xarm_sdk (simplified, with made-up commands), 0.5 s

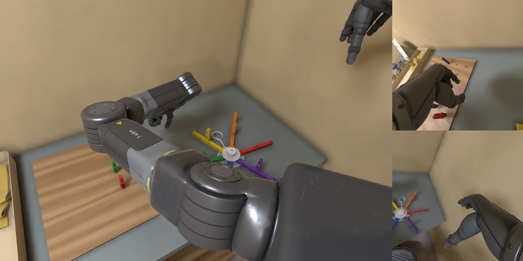R 435 45 505, -1 0 -100, 100 0 -1, 96, tips 15 -12 123, 21 106 124, 4 106 125, -13 107 122, -28 104 102. L 438 530 106, 2 0 -100, 18 -98 0, 17, tips 15 -24 124, 15 -70 126, 7 -43 74, -10 -40 66, -21 -39 59. Base. Camera -176 200 741, 69 21 -69, 33 -94 4
right.set_servo_cartesian([434.9, 45.2, 505.5, -179.6, 0.2, 90.0])
right.set_gripper_position(850)
right.move_thumb(14.9, -12.0, 123.1)
right.move_index(21.1, 105.6, 124.2)
right.move_middle(3.9, 106.3, 125.3)
right.move_ring(-12.5, 106.7, 121.6)
right.move_little(-28.2, 104.4, 102.2)
left.set_servo_cartesian([437.8, 530.2, 105.9, 179.8, -1.1, 10.5])
left.set_gripper_position(154)
left.move_thumb(14.9, -24.0, 124.2)
left.move_index(15.4, -69.9, 125.6)
left.move_middle(6.6, -43.0, 73.5)
left.move_ring(-10.2, -40.2, 66.0)
left.move_little(-21.1, -39.2, 59.5)
base.move(0.0, 0.0, 0.0)

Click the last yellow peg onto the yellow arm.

right.set_servo_cartesian([434.9, 45.2, 505.4, -179.7, 0.3, 90.0])
left.set_servo_cartesian([349.1, 633.8, 102.7, 179.8, 0.1, 48.1])
left.set_gripper_position(153)
left.move_thumb(15.2, -23.3, 124.2)
left.move_index(15.4, -69.6, 125.6)
left.move_middle(6.6, -43.1, 73.7)
left.move_ring(-10.2, -40.0, 66.0)
left.move_little(-20.8, -39.4, 59.3)
base.move(0.0, -0.1, 0.0)
